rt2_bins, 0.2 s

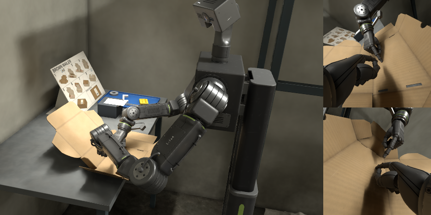R 441 -63 859, 0 17 -98, 36 92 16, 0, tips 28 65 79, 30 92 102, 4 34 54, -8 31 50, -19 32 45. L 447 70 908, -3 -2 -100, -23 97 -1, 0, tips 27 -66 79, 24 -92 102, 4 -33 54, -8 -31 50, -18 -32 46. Base. Camera 82 1271 1699, 12 -91 -39, -98 -16 7

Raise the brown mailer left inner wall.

0 129 128 134 128 128 128 255 128 128 128 127 128 128 128 128 128 128 128 128 128 128 128 128 126 112 129 128 128 255 128 128 128 128 128 128 128 128 128 128 128 128 128 128 128 128 128 128
